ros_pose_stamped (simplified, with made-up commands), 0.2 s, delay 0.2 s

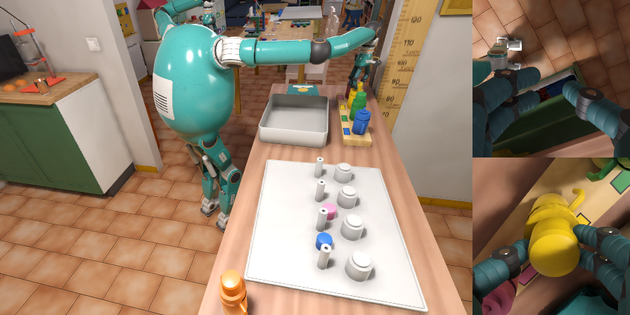R 528 -548 972, -2 0 -100, -98 19 2, 32, tips 0 -24 144, 12 25 146, -12 25 146. L 333 328 1097, -1 0 -100, 100 8 -1, 19, tips 0 19 145, 12 -17 147, -12 -17 147. Base. Camera -668 -1061 1475, 50 62 -61, 74 -66 -6
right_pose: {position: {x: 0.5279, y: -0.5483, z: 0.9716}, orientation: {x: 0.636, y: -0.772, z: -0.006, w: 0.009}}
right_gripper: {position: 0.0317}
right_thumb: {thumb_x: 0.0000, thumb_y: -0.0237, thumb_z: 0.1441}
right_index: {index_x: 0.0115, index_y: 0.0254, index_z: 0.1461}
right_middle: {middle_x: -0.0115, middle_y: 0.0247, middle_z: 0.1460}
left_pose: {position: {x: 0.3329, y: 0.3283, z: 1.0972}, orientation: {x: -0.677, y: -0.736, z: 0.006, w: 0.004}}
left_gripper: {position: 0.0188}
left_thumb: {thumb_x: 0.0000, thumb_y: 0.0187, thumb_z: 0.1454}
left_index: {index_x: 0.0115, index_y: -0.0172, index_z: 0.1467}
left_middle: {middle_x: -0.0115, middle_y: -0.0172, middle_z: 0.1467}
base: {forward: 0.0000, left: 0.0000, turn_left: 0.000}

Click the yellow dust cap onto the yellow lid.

right_pose: {position: {x: 0.5285, y: -0.5476, z: 0.9718}, orientation: {x: 0.636, y: -0.772, z: -0.005, w: 0.009}}
right_gripper: {position: 0.0367}
right_thumb: {thumb_x: 0.0000, thumb_y: -0.0271, thumb_z: 0.1445}
right_index: {index_x: 0.0115, index_y: 0.0288, index_z: 0.1465}
right_middle: {middle_x: -0.0115, middle_y: 0.0280, middle_z: 0.1463}
left_pose: {position: {x: 0.3328, y: 0.3286, z: 1.0971}, orientation: {x: -0.677, y: -0.736, z: 0.006, w: 0.003}}
left_gripper: {position: 0.0184}
left_thumb: {thumb_x: 0.0000, thumb_y: 0.0188, thumb_z: 0.1454}
left_index: {index_x: 0.0115, index_y: -0.0173, index_z: 0.1467}
left_middle: {middle_x: -0.0115, middle_y: -0.0164, middle_z: 0.1468}
